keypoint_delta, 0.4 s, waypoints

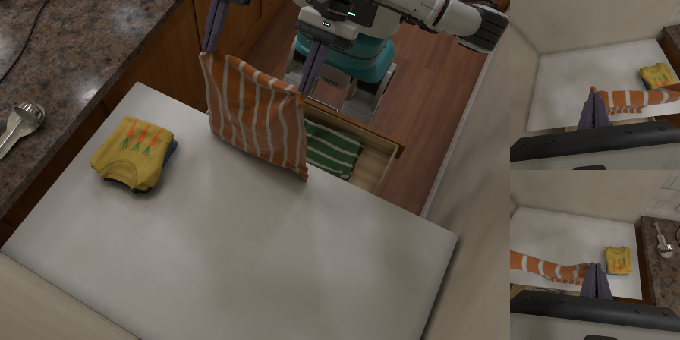R -114 878 767, -30 79 -54, -87 0 49, 2. L 113 879 641, -29 79 -53, -88 0 48, 3. Base. Camera 2121, 0 90 44, 100 0 0

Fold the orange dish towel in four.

R485538469490497499498496494 L482538470496496497504496492 B499500500
